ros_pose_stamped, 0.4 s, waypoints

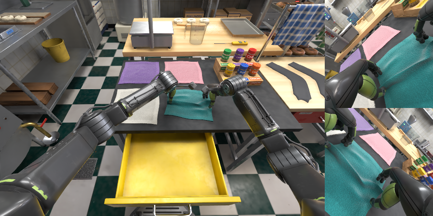R 598 -243 873, 0 -1 -100, 99 14 0, 54, tips 15 12 125, 24 82 126, 7 81 125, -10 40 66, -21 39 60. L 621 -47 874, 0 1 -100, -99 12 0, 36, tips 15 -21 124, 24 -72 125, 6 -73 125, -10 -40 66, -21 -39 60. Base. Head 0 50. Camera 102 -2 1409, 64 0 -77, 0 -100 0
right_pose: {position: {x: 0.5980, y: -0.2432, z: 0.8735}, orientation: {x: 0.656, y: 0.754, z: -0.005, w: 0.002}}
right_gripper: {position: 0.0544}
right_thumb: {thumb_x: 0.0154, thumb_y: 0.0123, thumb_z: 0.1247}
right_index: {index_x: 0.0235, index_y: 0.0818, index_z: 0.1259}
right_middle: {middle_x: 0.0065, middle_y: 0.0815, middle_z: 0.1252}
right_ring: {ring_x: -0.0096, ring_y: 0.0401, ring_z: 0.0665}
right_little: {little_x: -0.0215, little_y: 0.0386, little_z: 0.0597}
left_pose: {position: {x: 0.6207, y: -0.0474, z: 0.8744}, orientation: {x: -0.662, y: 0.750, z: 0.002, w: 0.002}}
left_gripper: {position: 0.0358}
left_thumb: {thumb_x: 0.0152, thumb_y: -0.0215, thumb_z: 0.1243}
left_index: {index_x: 0.0235, index_y: -0.0720, index_z: 0.1253}
left_middle: {middle_x: 0.0064, middle_y: -0.0726, middle_z: 0.1252}
left_ring: {ring_x: -0.0097, ring_y: -0.0405, ring_z: 0.0658}
left_little: {little_x: -0.0209, little_y: -0.0391, little_z: 0.0595}
base: {forward: 0.0000, left: 0.0000, turn_left: 0.000}
head: {pan: 0.000, tilt: 0.871}

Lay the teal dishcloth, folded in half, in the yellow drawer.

right_pose: {position: {x: 0.5977, y: -0.2440, z: 0.8657}, orientation: {x: 0.656, y: 0.754, z: -0.005, w: 0.002}}
right_gripper: {position: 0.0543}
right_thumb: {thumb_x: 0.0153, thumb_y: 0.0130, thumb_z: 0.1242}
right_index: {index_x: 0.0235, index_y: 0.0820, index_z: 0.1259}
right_middle: {middle_x: 0.0066, middle_y: 0.0807, middle_z: 0.1252}
right_ring: {ring_x: -0.0097, ring_y: 0.0409, ring_z: 0.0661}
right_little: {little_x: -0.0213, little_y: 0.0385, little_z: 0.0597}
left_pose: {position: {x: 0.6203, y: -0.0475, z: 0.8672}, orientation: {x: -0.662, y: 0.750, z: 0.002, w: 0.003}}
left_thumb: {thumb_x: 0.0152, thumb_y: -0.0221, thumb_z: 0.1244}
left_index: {index_x: 0.0236, index_y: -0.0724, index_z: 0.1253}
left_middle: {middle_x: 0.0064, middle_y: -0.0729, middle_z: 0.1252}
left_ring: {ring_x: -0.0098, ring_y: -0.0404, ring_z: 0.0650}
left_little: {little_x: -0.0215, little_y: -0.0391, little_z: 0.0590}
base: {forward: 0.0001, left: 0.0000, turn_left: 0.000}
